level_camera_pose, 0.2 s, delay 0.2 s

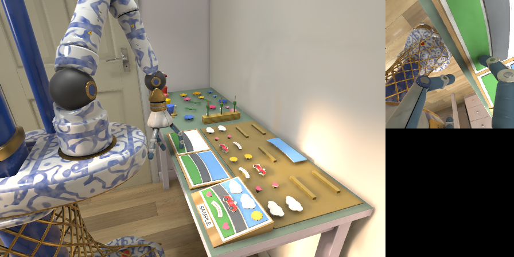R -124 452 757, 4 99 -16, 72 -14 -68, 105, tips 0 2 140, 58 33 147, -97 56 127. Base. Camera 470, -1 44 90, 100 3 0
R469613439504599484572486432105t500500500i500500500m500500500 B500500500

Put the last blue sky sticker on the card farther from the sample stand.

R480607439504599484571486431104i499500500
